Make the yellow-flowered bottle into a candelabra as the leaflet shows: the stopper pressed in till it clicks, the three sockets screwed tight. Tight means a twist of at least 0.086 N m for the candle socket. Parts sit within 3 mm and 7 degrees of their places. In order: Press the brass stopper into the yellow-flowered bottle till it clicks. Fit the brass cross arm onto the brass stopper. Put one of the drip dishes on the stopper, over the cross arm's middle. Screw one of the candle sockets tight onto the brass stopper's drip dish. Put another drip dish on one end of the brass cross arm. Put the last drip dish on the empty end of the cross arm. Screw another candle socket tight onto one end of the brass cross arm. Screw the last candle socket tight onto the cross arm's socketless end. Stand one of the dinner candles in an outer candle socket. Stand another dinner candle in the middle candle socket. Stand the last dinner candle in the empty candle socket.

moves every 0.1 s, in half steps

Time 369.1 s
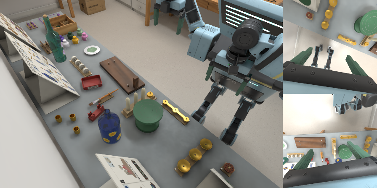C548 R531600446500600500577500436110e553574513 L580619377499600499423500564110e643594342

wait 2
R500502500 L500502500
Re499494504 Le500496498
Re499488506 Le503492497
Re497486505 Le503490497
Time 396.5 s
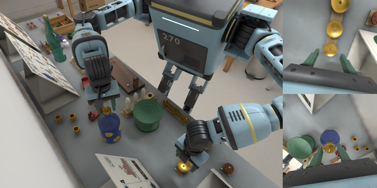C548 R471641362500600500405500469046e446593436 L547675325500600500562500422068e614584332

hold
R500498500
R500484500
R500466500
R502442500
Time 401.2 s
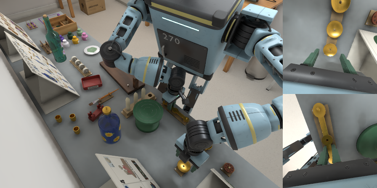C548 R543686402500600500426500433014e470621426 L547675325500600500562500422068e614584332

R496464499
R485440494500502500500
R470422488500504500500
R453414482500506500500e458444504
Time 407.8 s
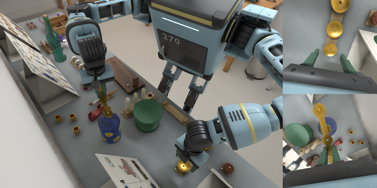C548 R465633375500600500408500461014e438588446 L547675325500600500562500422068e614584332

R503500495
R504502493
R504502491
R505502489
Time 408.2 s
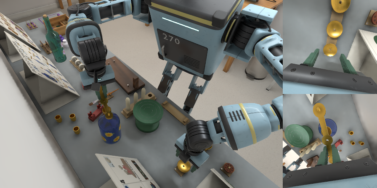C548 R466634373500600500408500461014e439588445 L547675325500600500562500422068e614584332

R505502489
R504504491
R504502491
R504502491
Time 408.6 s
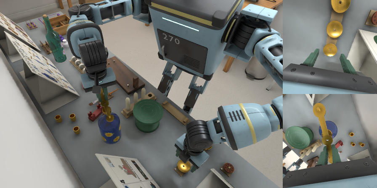C548 R467634371500600500408500461014e440589443 L547675325500600500562500422068e614584332

R505502489
R504504491
R504504493
R503504495
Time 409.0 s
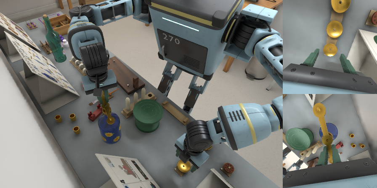C548 R468635369500600500408500461014e441589441 L547675325500600500562500422068e614584332

R500506498
R500510502
R500512502
R500512500
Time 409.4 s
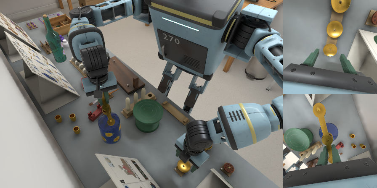C548 R468638369500600500408500461014e441590441 L547675325500600500562500422068e614584332

R500510500
R500510500
R500508500
R500510500
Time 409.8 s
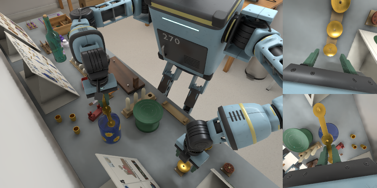C548 R468640369500600500408500461014e441591441 L547675325500600500562500422068e614584332

R500510500
R500498500
hold
hold
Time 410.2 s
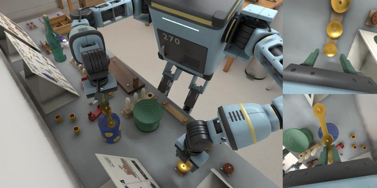C548 R468640369500600500408500461014e441591442 L547675325500600500562500422068e614584332

hold
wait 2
R500500500500500500528
hold
hold
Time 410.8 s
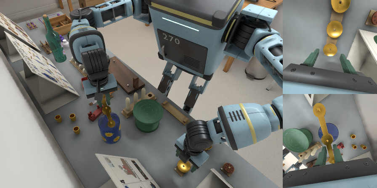C548 R468640369500600500408500461029e441591441 L547675325500600500562500422068e614584332

hold
hold
R500488500
R500470500
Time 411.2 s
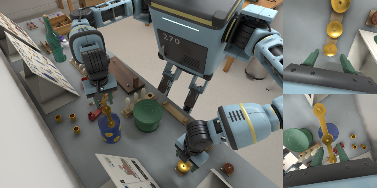C548 R468639369500600500408500461042e441591441 L547675325500600500562500422068e614584332

R496444499
R486426497
R456438495
R424466492
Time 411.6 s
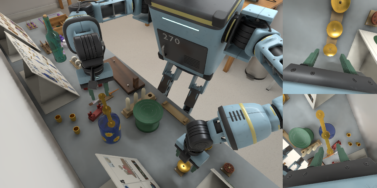C548 R463626368500600500408500461042e441584441 L547675325500600500562500422068e614584332

R412508491
R418546490500498500500
R434576494
R446588495
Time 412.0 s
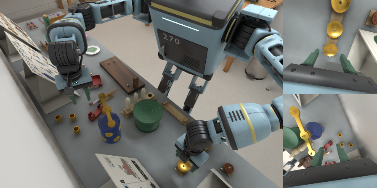C548 R446634366500600501408501460042e440588443 L547675325500600500562500422068e614584332

R452596494 L500508500
R454598495 L500518498
R456596495 L502530499
R460592496 L500538498
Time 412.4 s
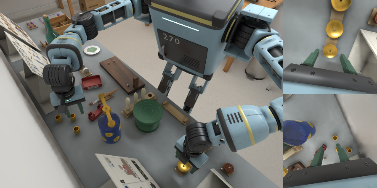C548 R436654365500600501408501460042e442597442 L547679324500600500562500422068e613586332

R466590498 L500538500
R469586499 L500528500
R482568498 L500516500
R492546498
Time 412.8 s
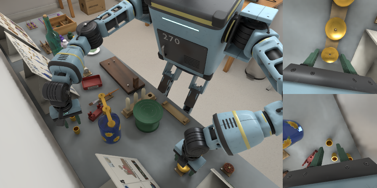C548 R430672364501600501408501460042e446606438 L547685324500600500562500422068e612589332

R500524500
hold
R500502502
hold
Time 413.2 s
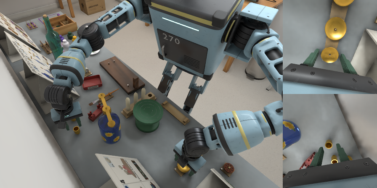C548 R429675364500600500408500460042e447607438 L547685324500600500562500422068e612589332

R500500500
hold
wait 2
L500500500500500500460
L500500500500500500460
